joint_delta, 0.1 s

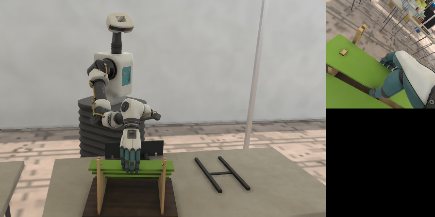R joints 43 37 70 6 -85 38, 541 -593 198, 1 0 -100, 57 -82 0, 70, tips 15 3 125, 21 88 125, 4 88 126, -13 88 122, -27 85 109. Torso joints 360. Base. Camera 1139 -1499 746, -45 85 -28, 87 49 5

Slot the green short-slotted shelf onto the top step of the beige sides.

R498500502500501501487t500501500i500500500m500501500r500500500l500501500 B500500500
